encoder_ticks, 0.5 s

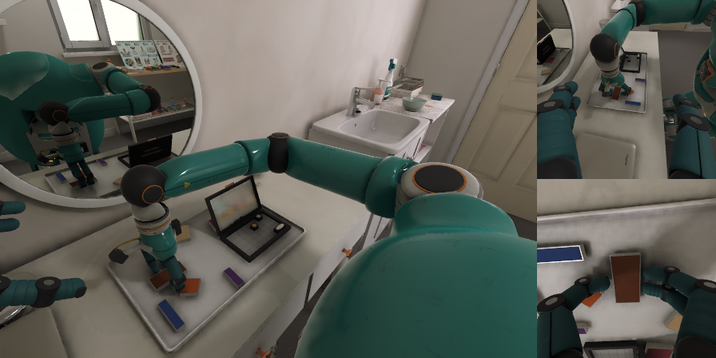R joints 110 37 -69 93 -95 93 -93, 496 10 790, 0 1 -100, 99 -12 -1, 40, tips 0 -29 130, 12 28 131, -12 28 131. L joints 68 67 11 116 -59 89 -116, 429 169 1055, 7 -84 -54, -100 -3 -8, 126, tips 0 75 145, 12 -74 147, -12 -74 147. Torso joints 341. Base. Camera 125 177 1266, 49 -70 -52, -80 -59 4
3294,2465,1268,3109,964,3111,987,40,0,-29,130,12,28,131,-12,28,131,2820,2816,2178,3365,1378,3056,729,126,0,75,145,12,-74,147,-12,-74,147,341,0,0,2048

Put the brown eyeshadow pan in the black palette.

3294,2466,1268,3110,964,3111,988,32,0,-28,130,12,23,131,-12,23,131,2820,2816,2178,3365,1378,3056,729,126,0,75,145,12,-74,147,-12,-74,147,341,0,0,2048
